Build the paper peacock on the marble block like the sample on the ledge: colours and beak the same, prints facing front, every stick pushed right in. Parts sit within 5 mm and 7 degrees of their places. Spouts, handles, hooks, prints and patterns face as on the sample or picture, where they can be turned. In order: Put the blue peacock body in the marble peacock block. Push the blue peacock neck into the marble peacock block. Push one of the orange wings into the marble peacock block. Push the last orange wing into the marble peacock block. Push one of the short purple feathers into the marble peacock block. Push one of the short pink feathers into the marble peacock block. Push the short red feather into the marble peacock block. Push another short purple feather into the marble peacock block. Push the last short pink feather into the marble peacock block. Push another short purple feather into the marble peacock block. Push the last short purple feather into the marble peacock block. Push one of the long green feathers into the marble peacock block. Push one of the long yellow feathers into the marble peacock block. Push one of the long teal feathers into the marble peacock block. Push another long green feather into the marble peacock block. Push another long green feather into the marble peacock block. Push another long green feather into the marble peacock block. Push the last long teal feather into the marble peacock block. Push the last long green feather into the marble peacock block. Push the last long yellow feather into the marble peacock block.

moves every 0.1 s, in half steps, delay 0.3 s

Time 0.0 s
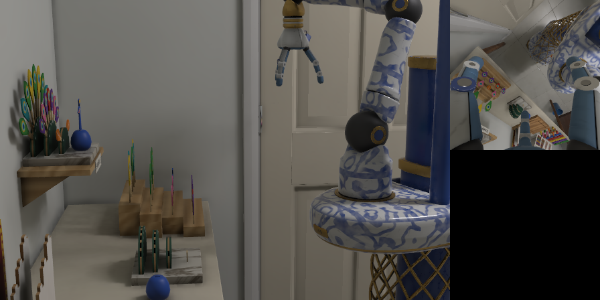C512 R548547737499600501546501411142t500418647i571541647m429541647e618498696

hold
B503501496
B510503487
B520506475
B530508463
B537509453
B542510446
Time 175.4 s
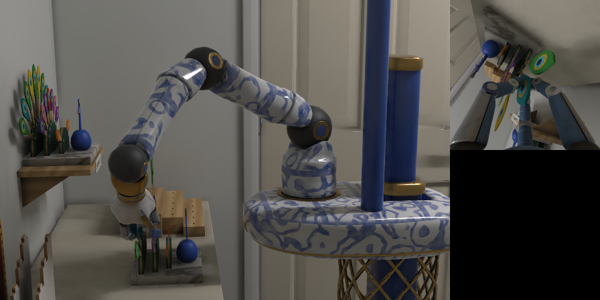C512 R449617598494576565401501490003t500488646i506505647m493505646e488529619

R503458461t500485500i514507500m487507501
R502454477497500500500t500491501i512506501
R502450501t500497501
R499438536493500500500e506450546
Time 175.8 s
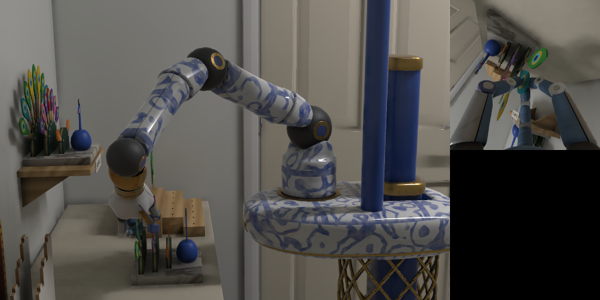C512 R449612593494576565401501490012t500483646i510507646m489507645e489529616

R498432562490500497500i501500500
R495436583487502498500
R497444591484502498500
R497454598482502497500m499500500
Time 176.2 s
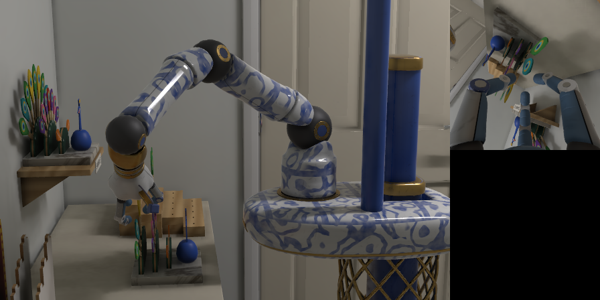C512 R449600592494578563401500489034t500474647i522513647m479512646e491523619

R497464601482502497500
R495472604482500497500
R495478604482500497500e550456575
R495486607482502497500e549464569
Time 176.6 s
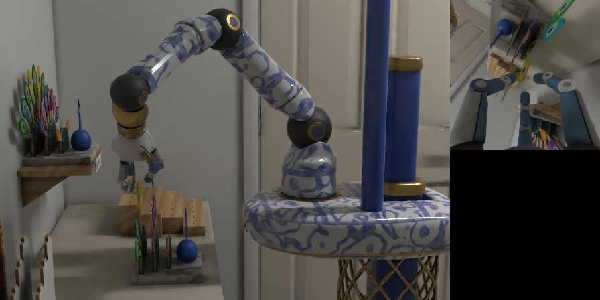C512 R449588611495585553401500490034t500474647i522513646m479513646e499506639

R495492607481502496500
R495494607480500498500
R495498607481500499500
R495502607482502497500
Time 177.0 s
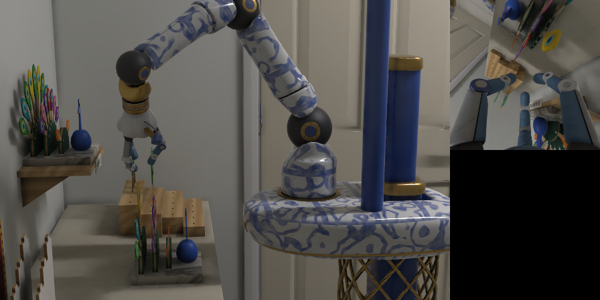C512 R448584634496591541400500490035t500474647i522513646m478513646e510496655

R494506606482502497500
R494508606481500499500
R495510607481500499500
R492512607481500499500e499510553
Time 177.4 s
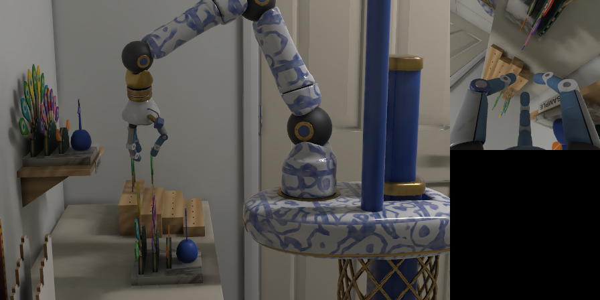C512 R447584657498596527400500491035t500474647i522513646m478513646e519492664

R492514605482500497500e492516560
R492516605482500497500e489522561
R492518605484500498500e488528562
R492520605484500498500
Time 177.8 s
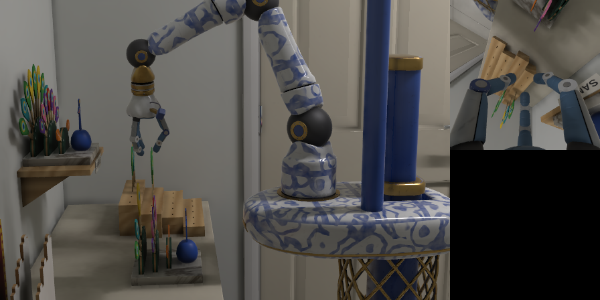C512 R446586680499599513400500491035t500474647i522513646m478513646e521492674

R490520603486502500500
R490518601486502500500
R491516592488500499500
R492514570493500500500
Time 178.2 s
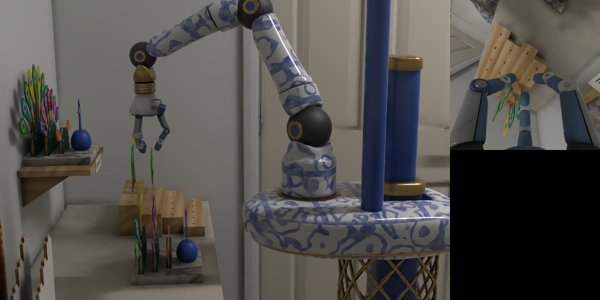C512 R444590703501600500400501491035t500474647i522513646m478513646e518499688

R493512544497500500500
R496506519499500502500
hold
hold
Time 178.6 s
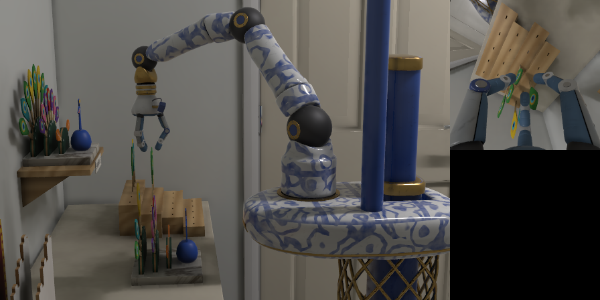C512 R442593722501600490400501492035t500474647i522513646m478513646e514508700

hold
hold
hold
R501514498t500505500i496498500m504498500
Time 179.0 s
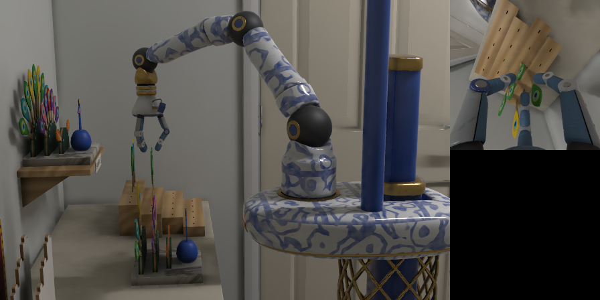C512 R442594725501599489400500492035t500474647i522513646m478513646e514509702

R503528500
R503540500t500506500i496498500
R502546501t500506500i496498500m504498500
R503548500t500505500i496498500m504498500
